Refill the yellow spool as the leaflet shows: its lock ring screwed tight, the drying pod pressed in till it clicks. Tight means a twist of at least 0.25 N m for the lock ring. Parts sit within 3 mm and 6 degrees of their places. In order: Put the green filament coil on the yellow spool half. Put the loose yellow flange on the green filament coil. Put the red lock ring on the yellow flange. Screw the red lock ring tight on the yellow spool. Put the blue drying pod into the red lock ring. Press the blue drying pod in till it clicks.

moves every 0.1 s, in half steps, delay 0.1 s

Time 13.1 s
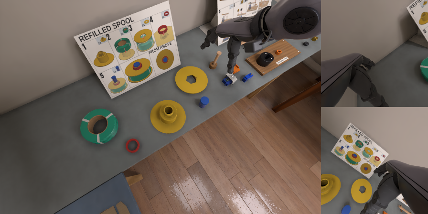C565 R544584332500600500447500585096t515488623i526605624m505606625r484606622l460602603e622574281 L381598270500600500553500415096t515512623i526395624m505394625r484394622l460398603e445575193

hold
R498502508499502507500 L508500507501502497500
R491506521499506519500 L520502521503504496500
R483512536498512535500 L539504538504508491500
R476520552496518552500 L559504554506512485500
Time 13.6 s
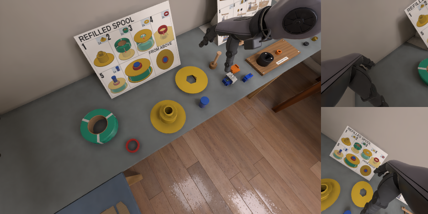C565 R543585335491600500450496587096t515488623i526605624m505606625r484606622l460602603e624573281 L384599273502600501551500414096t515512623i526395624m505394625r484394622l460398603e446575195

R471524564492524570500 L569504565509514484500
R473526572491532584500 L572506570508514482500
R479526570490538592500 L572508570508514482500
R485524560490542590500 L571506568507514483500
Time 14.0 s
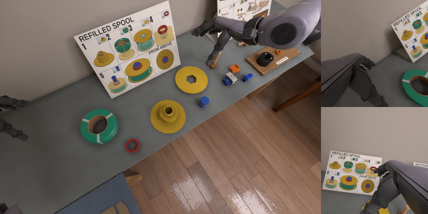C565 R535589349441581501475481595096t515488623i526606624m505606625r484606622l460602603e631572277 L399600287515599506542499409096t515512623i526395624m505394625r484394622l460398603e452576204

R489524551491548584500 L570506567506514481500
R491526546494554581500 L568506568506514481500
R490528537495558580500 L571506568506514481500
R493528524494558578500 L574506569506514481500
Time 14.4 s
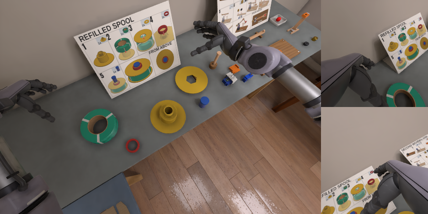C565 R531592361409534525521485597096t515488623i526606624m505606625r484606622l460602603e623582266 L415601302529595508532498405096t515512623i526395624m505394625r484394622l460398603e459575215

R494530519493558579500 L573506572506514481500
R495532516488556584500 L573508572506514481500
R490528515484550584500 L569506569504514482500
R485522515477540583500 L568506568502512483500
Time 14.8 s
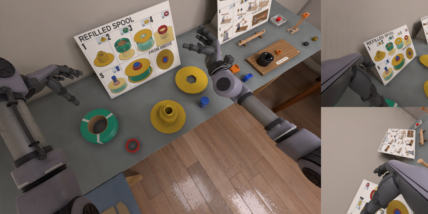C565 R531596366421485560558516580096t515488623i526606624m505606625r484606622l460602603e602590255 L431602317543590507521498402096t515512623i526395624m505394625r484394622l460398603e464571227

R483518518472532583500 L558504557503510485500
R486516521471526584500 L540504540502508487500
R486516521468524588500 L523502522
R485514522468522588500
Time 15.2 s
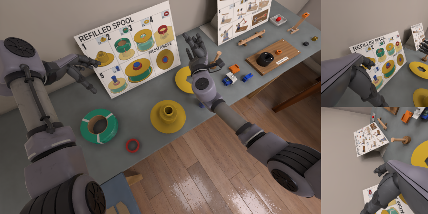C565 R529599371455460580547565559096t515488623i526606624m505606625r484606622l460602603e582591254 L442603328553585505513497401096t515512623i526395624m505394625r484394622l460398603e467564236

R484514520469520590500
R481514519470520587500
R479514520470522587500
R478512523472524590500
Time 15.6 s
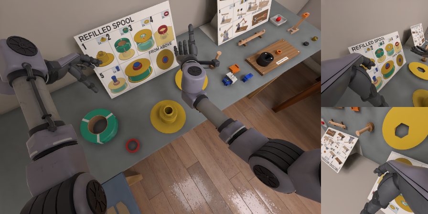C565 R527602376496464593499593536096t515488623i526606624m505606625r484606622l460602603e569588256 L443603328553585505514497401096t515512623i526395624m505394625r484394622l460398603e467564237

R476510522471526589500
R472506520470526587500
R466504514468530583500
R465502507465532578500
